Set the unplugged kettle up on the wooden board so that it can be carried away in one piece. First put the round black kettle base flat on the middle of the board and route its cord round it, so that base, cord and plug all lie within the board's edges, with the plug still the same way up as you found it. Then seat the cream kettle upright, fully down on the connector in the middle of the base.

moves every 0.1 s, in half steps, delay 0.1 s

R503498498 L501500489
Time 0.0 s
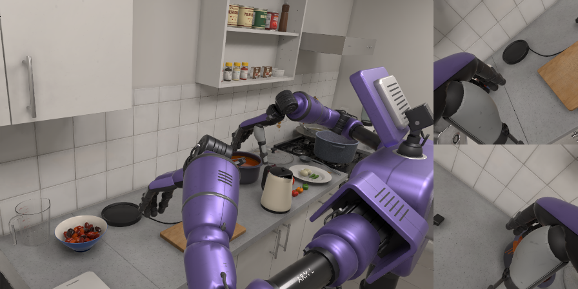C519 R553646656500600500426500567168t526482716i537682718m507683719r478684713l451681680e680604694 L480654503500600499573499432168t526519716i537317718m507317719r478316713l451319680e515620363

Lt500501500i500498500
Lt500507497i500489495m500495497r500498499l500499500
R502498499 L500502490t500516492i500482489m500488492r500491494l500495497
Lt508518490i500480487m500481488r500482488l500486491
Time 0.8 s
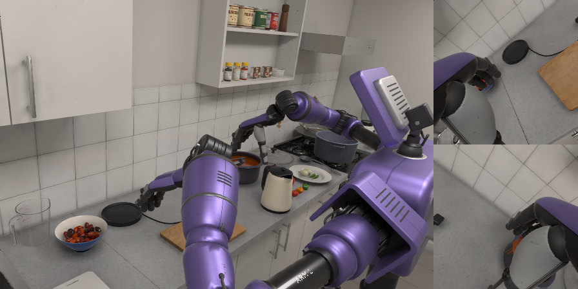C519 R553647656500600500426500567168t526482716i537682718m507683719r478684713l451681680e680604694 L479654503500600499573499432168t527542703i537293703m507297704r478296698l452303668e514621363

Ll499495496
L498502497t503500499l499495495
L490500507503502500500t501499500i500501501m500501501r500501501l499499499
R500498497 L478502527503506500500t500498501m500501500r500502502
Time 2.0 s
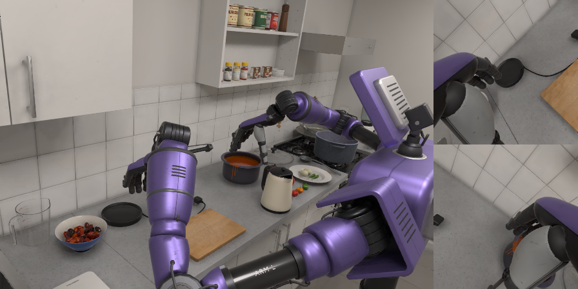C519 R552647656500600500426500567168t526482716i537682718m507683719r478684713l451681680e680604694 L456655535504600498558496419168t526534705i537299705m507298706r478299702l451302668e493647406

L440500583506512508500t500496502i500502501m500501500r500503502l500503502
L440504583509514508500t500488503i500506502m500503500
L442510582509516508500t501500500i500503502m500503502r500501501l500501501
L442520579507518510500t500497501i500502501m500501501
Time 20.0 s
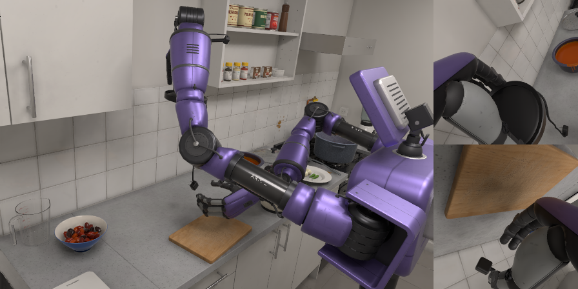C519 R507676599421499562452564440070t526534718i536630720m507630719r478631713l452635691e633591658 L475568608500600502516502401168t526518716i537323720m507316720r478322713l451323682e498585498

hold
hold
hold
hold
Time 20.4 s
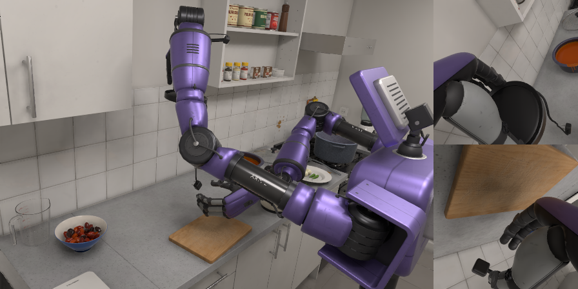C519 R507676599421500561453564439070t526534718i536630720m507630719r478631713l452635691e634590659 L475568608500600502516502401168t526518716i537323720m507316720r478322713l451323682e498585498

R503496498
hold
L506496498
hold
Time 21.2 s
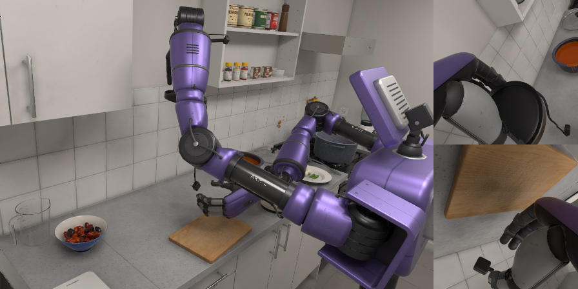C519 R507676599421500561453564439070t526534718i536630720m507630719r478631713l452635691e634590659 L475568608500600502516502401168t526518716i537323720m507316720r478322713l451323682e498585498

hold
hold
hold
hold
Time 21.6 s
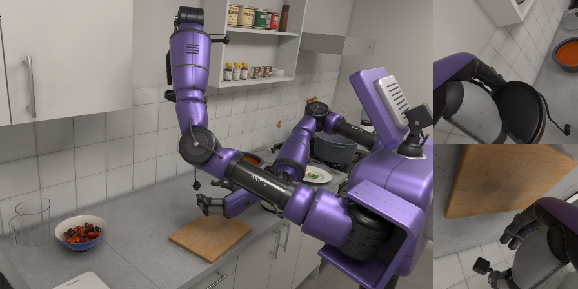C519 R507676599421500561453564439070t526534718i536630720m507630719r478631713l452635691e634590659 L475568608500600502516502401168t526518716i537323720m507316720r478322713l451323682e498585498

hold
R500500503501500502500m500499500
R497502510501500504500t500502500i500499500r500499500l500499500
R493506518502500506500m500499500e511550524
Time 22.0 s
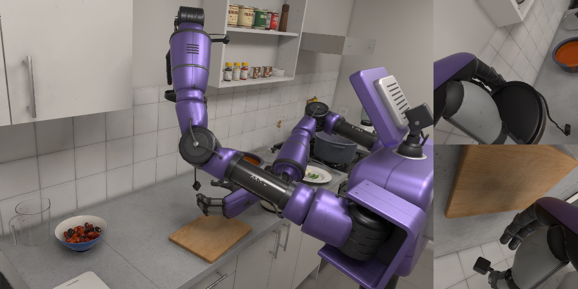C519 R506676600421500561452563439070t526534718i536630720m507630719r478631713l452634691e634590659 L475568608500600502516502401168t526518716i537323720m507316720r478322713l451323682e498585498

R489510526504500509500r500498500l500497500e517574535
R486512534504500509500t501505499i500497499m500498499r500498500e517570532
R482510536507498510500t500502500i500497500m500497500r500497500l500497500e514546525
R482508529505498506500t500505499m500499500
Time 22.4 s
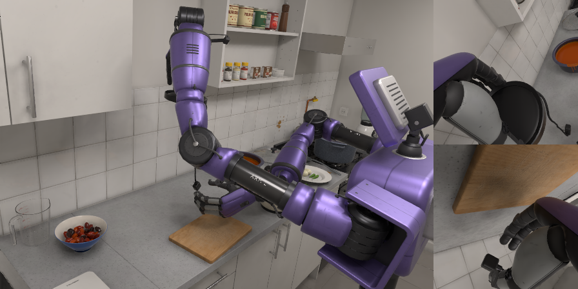C519 R503678607422493562448562441064t526538718i536627719m507628719r478628713l452632691e636601664 L475568609500600502516502401168t526518716i537323720m507316720r478322713l451323682e498585498

R484504522504498505500t500501500i500498500m500498500r500498500l500498500
R480496520t500503500m500499500
R481496517t500506499i500496499m500498499r500499500
R484496512t500501500i500499500m499500500r500499500l500499500
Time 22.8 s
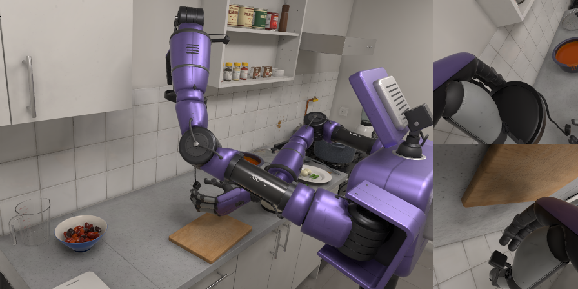C519 R498678612422489561446562442059t526541717i536625719m507626719r478626713l452630691e638604666 L475568608500600502516502401168t526518716i537323720m507316720r478322713l451323682e498585498

R489496509t500505499i500497500m500498500
R492496506t500496501i500501501m500499501
R497496502
hold
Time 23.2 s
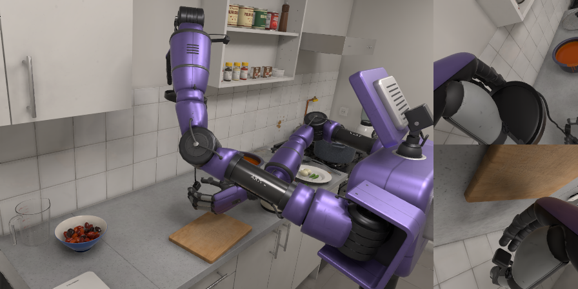C519 R495678614421490561447562442055t526542717i536623719m507625719r478625713l452629691e638604666 L475568608500600502516502401168t526518716i537323720m507316720r478322713l451323682e498585498

hold
R500498497t500504500i500495500m500495500r500496500l500496500
Rt500512500i500487500m500488500r500488500l500488500
Rt500512500i500487500m500488500r500488500l500488500 Li501508502
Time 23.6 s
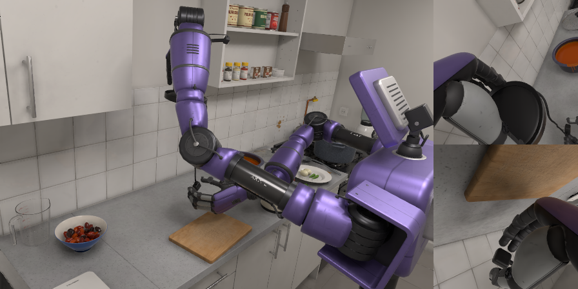C519 R495678614421490561447562442053t527542718i536621720m507622719r478623713l452626691e638604666 L475568608500600502516502401168t526518716i537323720m507316720r478322713l451323682e498585498

Rt500511500i500488500m500487500r500488500l500488500
Rt500503500m500494500r500495500l500495500
Rt500502499i500497499m500499499r500493500l500493500
Rt500509497i500496498m500500498
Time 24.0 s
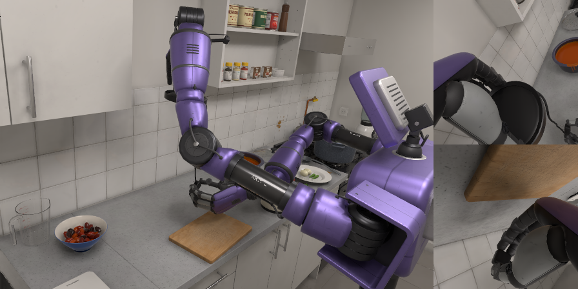C519 R495678614421490561447562442033t526550719i536609720m507610720r478610713l452613691e638604666 L475568608500600502516502401168t526518716i536323720m507316720r478322713l451323682e498585498

Rt501516495i500493497m500498498
Rt501517495i500491497m500496498
Rt501515496i500490497m500494498
Ri499489497
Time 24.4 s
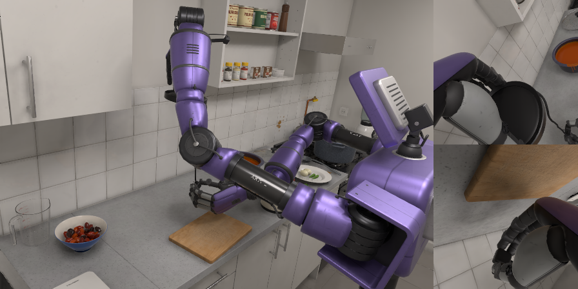C519 R495678614421490561447562442031t527553717i537610720m507612719r478605713l452609691e638604666 L475568608500600502516502401168t526518716i536323720m507316720r478322713l451323682e498585498

hold
hold
R504494502498502497500e501494502
R506488505491502492500e509478506 L505496496500496500500
R509480508486502485500 L506498495500492500500
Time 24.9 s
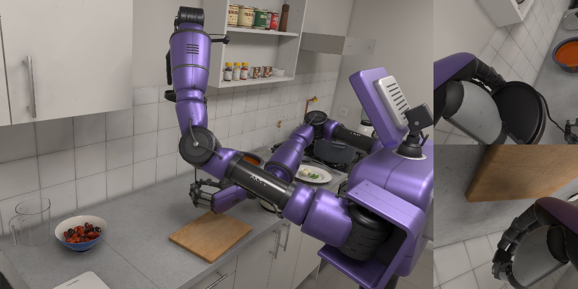C519 R495678615421492561448562441031t527553717i536610720m507611719r478605713l452609691e638603666 L475568608500600502516502401168t526518716i536323720m507316720r478322713l451323682e498585498

R514480515479502479500 L508502494500490500500
R514468522475502477500 L510500493502488499500e496504498
R519470528475504474500 L510506490500486500500e493506488
R520470530476504475500 L510510487500484500500e492500486
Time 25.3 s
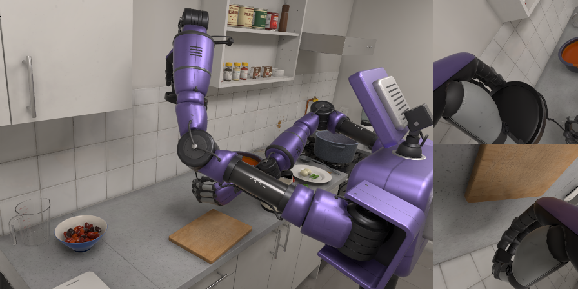C519 R498675619423514562457560433031t526553717i536610720m507611719r478605713l452609691e644590669 L476570608500600503526503403168t526518716i536323720m507316720r478322713l451323682e497587497

R527480535473504475500 L510516487499482498500e494506489
R529478541475504477500 L509516488500480497500e493504488
R530480543475506477500 L510520487500480497500e492504483
R532482541476506478500e530472510 L514520482499480498500e495506486
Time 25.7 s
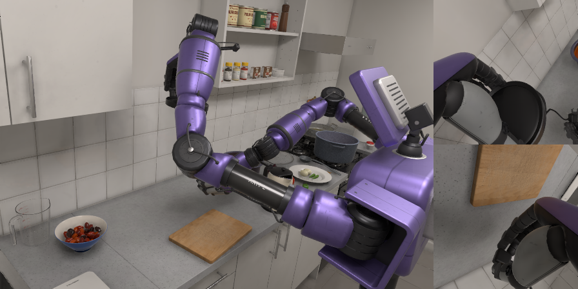C519 R504673627429539558467555423031t526553717i536610720m507611719r478605713l452609691e653572670 L477575605499600503541503409168t526518716i536323720m507316720r478322713l451323682e493589490

R532482541479506479500e530514530 L514522482499480498500e497508490
R536490548477506477500e527550542 L516528485500478497500e493506480
R540496552476508475500e526562543 L518538484498478497500e493502478
R543498553476508475500e522562539 L519542478498476497500e494496472
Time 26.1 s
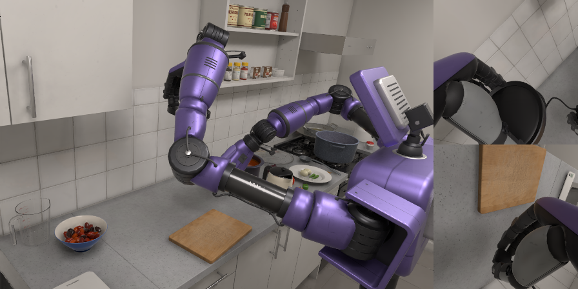C519 R512672636439561551475546415031t526553717i536610720m507611719r478605713l452609691e663570676 L480582602498600503557504418168t526518716i536323720m507316720r478322713l451323682e490590482

R546500550476508475500e514560532 L522544476498476497500e496500478
R546502550476508475500e507558525 L525548476498476497500e496496475
R544508552478508474500e499558518 L526554478498476497500e497496480
R546514550478508474500e491558512 L526558478498476497500e497492482
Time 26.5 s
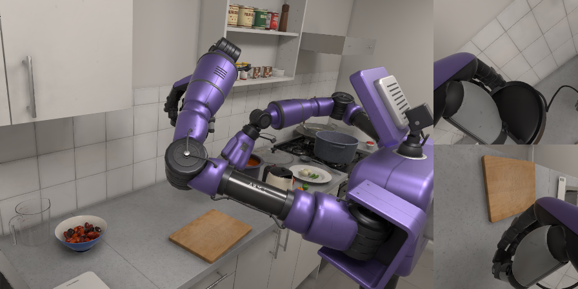C519 R523672646453579539481534408031t526553717i536610720m507612719r478605713l452609691e671579685 L484594597497600503573504431168t526518716i536323720m507316720r478322713l451323682e488588472

R546516548478508474500e485554507 L527562477498476497500e500480480
R546516543479508473500 L529564475498474497500e502482486
R545518539479508473500 L531568474495474496500e504482495
R540522535479508473500 L530574477495474496500e506478501
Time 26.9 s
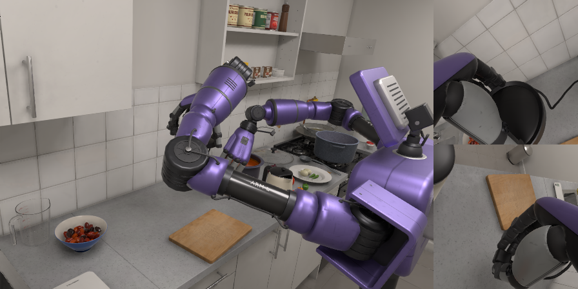C519 R534676655470593523484519403031t526553717i536610720m507612719r478605713l452609691e673588688 L490609592497600504586505449168t526518716i536323720m507316720r478322713l451323682e487584464

R536524533481506472500 L530578477496474498500e506480505
R532522529481506472500 L533580477496474498500e507482512
R526520521482506473500 L535584476495476496500t498482504i502509502m499514501e510476520
R521516514486506478500 L536588478495476496500e509484528
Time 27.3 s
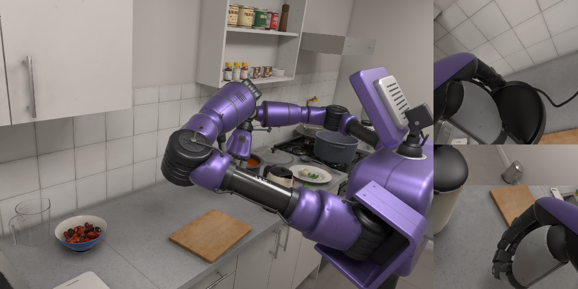C519 R542681661490599506484504401031t526553717i536610720m507612719r478605713l452609691e669596688 L496628588497600503595504469168t526518716i536323720m507316720r478322713l451323682e489578461

R518516511492504483500 L537590479496476498500e509490538
R515512506498502491500 L538592481496478498500e511490544
R511506501502502496500 L535590483496478498500t500481505i502507503e516482551
R509502498 L534592482495478496500e510500553
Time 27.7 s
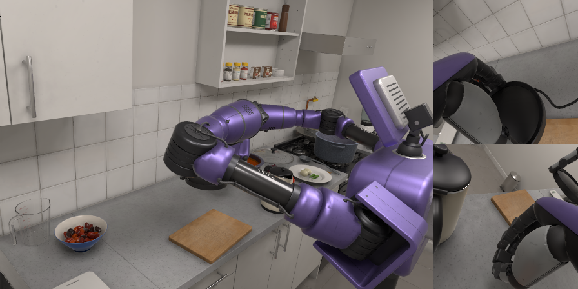C519 R545684663499600498483498401031t526553717i536610720m507612719r478605713l452609691e664601686 L504650584497600503599503488168t525518716i536324720m507317720r478322713l451323682e491574464

R504500499 L532590483496482498500e504522555
L526590485496484498500e508512554
L525586486496484498500e509518558
L523576487497484500500e503534553
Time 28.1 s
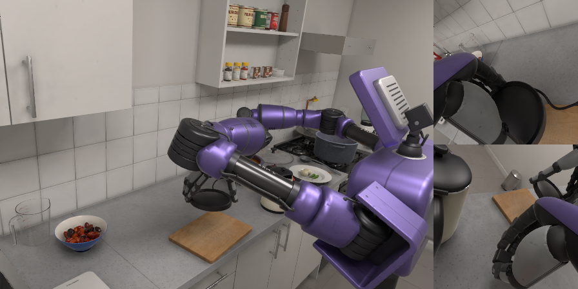C519 R546685663500600499483499401031t526553717i536610720m507612719r478605713l452609691e664601686 L509671580498600502600502503168t526519716i536324720m507317720r478322713l451323682e493573473

L520572487497488500500e499546548
L512568486497490500500e498548540
Rt502514497m501494498 L509562486496492498500e497546532
L507550487498494497500e496540521
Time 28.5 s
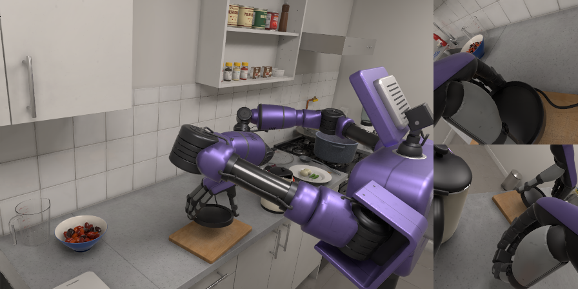C519 R546685663500600499483499401031t526553717i536610720m507612719r478605713l452609691e664601686 L513688578497600501599503514168t526519716i536324720m507317720r478322713l451323682e493579481

L504538489499496498500e497532515
L503528490
L502518493500498500500
L502506496
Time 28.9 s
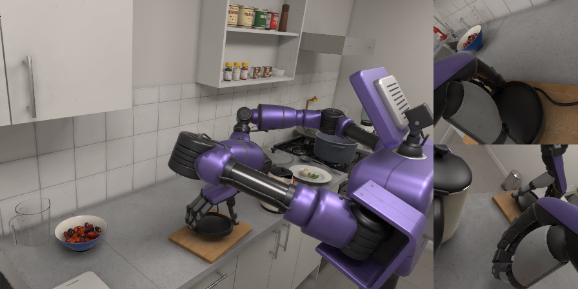C519 R546685663500600499483499401031t526553717i536610720m507612719r478605713l452609691e664601686 L513697576498600500599502517168t526519716i536324720m507317720r478322713l451323682e492586483

hold
hold
L500500500
L501504502
L501510502
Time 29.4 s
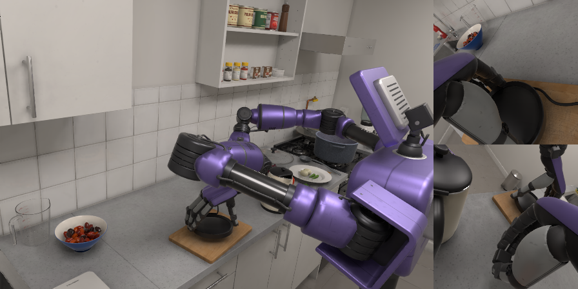C519 R546685663500600499483499401031t526553717i536610720m507612719r478605713l452609691e664601686 L513698576498600500599502517168t526519716i536324720m507317720r478322713l451323682e491587483

L501512502
L500514500
L500512500
Rt503514497 L500508500
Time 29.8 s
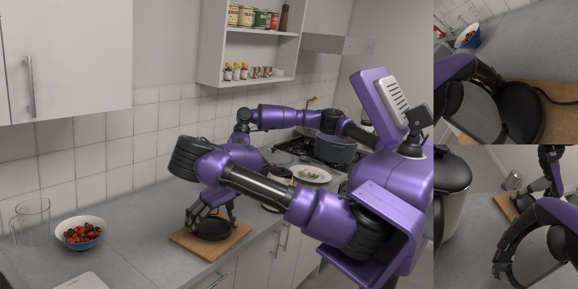C519 R546685663500600499483499401031t526553717i536610720m507612719r478605713l452609691e664601686 L512701576498600500599502517168t526519716i536324720m507317720r478322713l451323682e491588484

L502508499t500486504i501506502m499509501
Lt500495502i500502501m500503501
L503506498499500498500t500501500i500499500m500499500r500499500l500499499
Lt500502500i500499500m500498499r500497500l500498498
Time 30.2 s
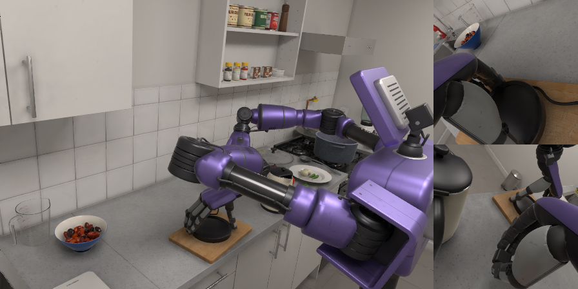C519 R546685663500600499483499401031t527553717i536610720m507611719r478605713l452609691e664601686 L512702577497600501598503517168t526520716i536323720m507316720r478322713l451323682e491589485

Lt500502499i501498499m500497497r500496500l500496498
Lt500503499i501497499m500496497r500495500l500495497
Lt500508496i501490495m500493495r500490496l500491494
L503498500t500507496i501486493m500496498l500494496
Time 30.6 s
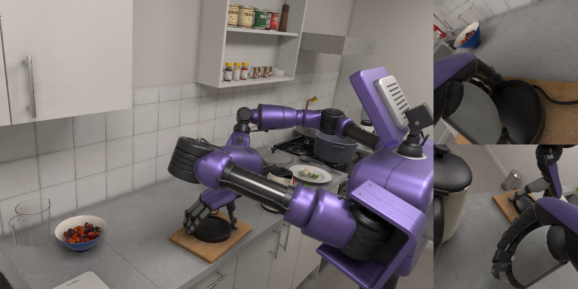C519 R546685663500600499483499401031t527553717i536610720m507611719r478605713l452609691e664601686 L512703577497600500598503517168t526523715i536320719m507313717r478317713l450318679e491590485

Lt501503497i500491495m500499499l499494496
Lt500498500i500498499l499494496
Lt500497501
hold
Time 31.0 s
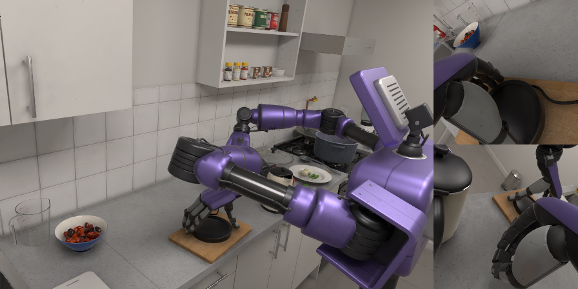C519 R546685663500600499483499401031t527553717i536610720m507611719r478605713l452609691e664601686 L512703577498600500598502517168t526527713i537309713m507309715r478309709l452317679e491590485

Lt500500499
hold
hold
R504498489500504500500 L503490498
R505500476500510500500 L503480498t500496502i500504502m500504502r500504503l499501501e502494503
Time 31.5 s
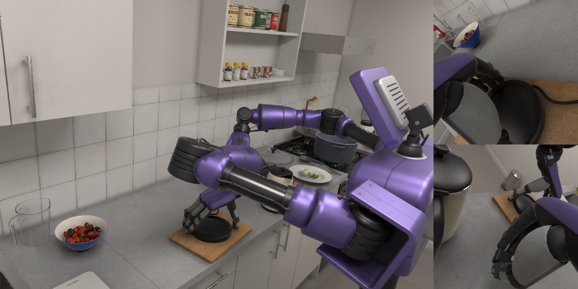C519 R546685663500600499483499401031t527553717i536610720m507611719r478605713l452609691e664601686 L512703577498600500598502517168t526526712i537310714m507309715r478309709l452316678e491590485

R506502458501518502500 L502464496t500496503i500505503m500505503r500505503e502482496
R507502444501526502500 L500450493t500492504i500508504m500509503r500508503l499504502
R509502430501532502500 L496438485t501489504i500511504m500512502r500513502l500509505
R512506423498536504500e531494514 L491436479t500488503i500511502m500511501r500512501l500510505
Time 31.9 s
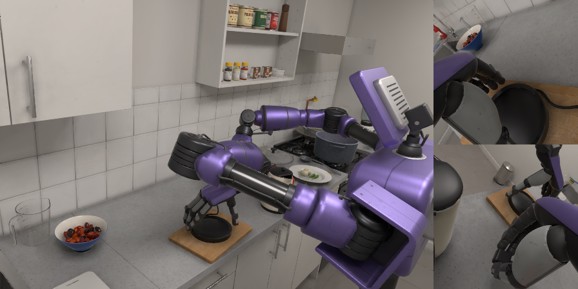C519 R547686655501600501470501405031t527553717i536610720m507611719r478605713l452609691e670599689 L512696576498600500599502517168t526522715i537315717m507315718r478314712l451319680e492585483

R515508421496536505500 L488442474i500508501m500511501r500512500l500511505
R519508423495536504500 L488454471i500512500m500513500r500511500l500511505e498484474
R520508424495536504500 L491468479t500494500i500512500m499512500r500512500l500513504e501480484
R519510423496536505500 L495478486t500489500i500512500m499512500r500512500l500512502e505480496
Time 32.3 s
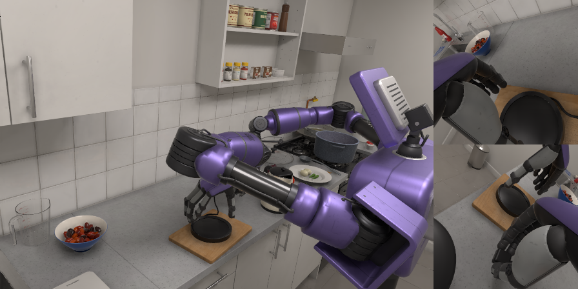C519 R550689639502600502443503418031t527553717i536610720m507611719r478605713l452609691e679591691 L509684571498600501599502517153t526510718i537330719m508331719r478331713l452338689e491579474

R520512424496536505500 Lt500489500i500512500m500512500r500512500l500512501e503496508
R521514426496534505500 Lt500490500i500512500m500512500r500512500l499511500
R521512431498530504500 L502498499t500490500i500512500m500512500r500512500l499511500
R520514437500526503500e462426454 Lt500490500i500512500m500512500r500512500l500511500
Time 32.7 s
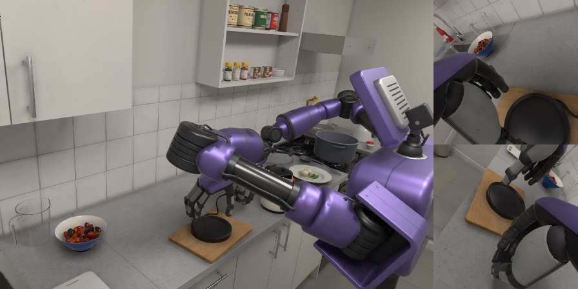C519 R554693621501600500419501441031t528553717i536610720m507611719r478605713l452609691e681569685 L508681570498600500599502517120t526495718i536349719m507349719r479349713l452357691e492575472

R516510448500522503500 Lt500490500i500512500m500512500r500512500l500511500
R512508460500514500500 Lt500490500i500512500m500512500r500512500l500504500
R510508470502510499500 Lt500489500i500512500m500512500r500512500l500504500
R508510471502508499500 Lt500489500i500511500m500511500r500510500
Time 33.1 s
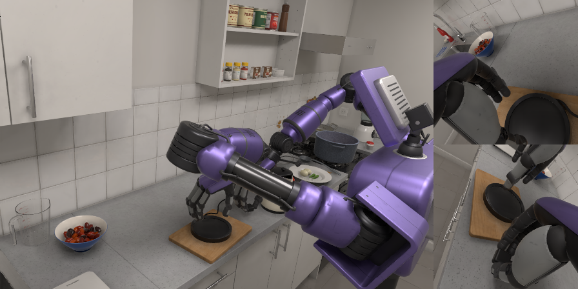C519 R557695612499600499411499454031t528553717i536610720m507611719r478605713l452609691e676552674 L508681569498600500598502517095t526484718i536363719m507363719r479363713l452368691e492575472

R507510467503508500500e445462434 Lt500489500i500505500m500505500r500505500l500502500
R514514466503508498500e450476445 L502498496t500488500i500503500m500503500r500503500
R521516469504508495500e476526505 Lt500499500
R513514477503508498500e499568561 Lt500495499i500505500m500503500
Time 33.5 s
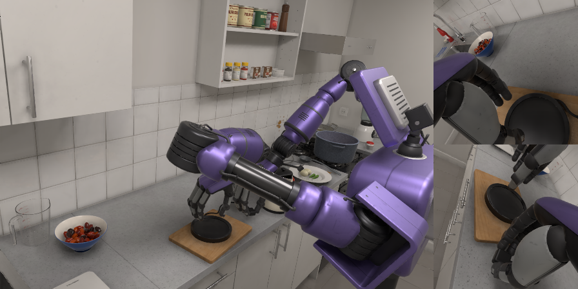C519 R558697607500600498408499460031t528553717i536610720m507611719r478605713l452609691e667536654 L508681569498600500598502517071t526470718i536372719m507373719r479372713l452370691e492575472

R507512487502510503500t500514496i500489497e503578570 Lt500495500i500501500m500501500
R509510483500508503500e500562550 Lt501490499i500503500m500501500
R509512476498504501500 Lt500497500i500498500m500499500
R508516481498504501500 Lt500499500
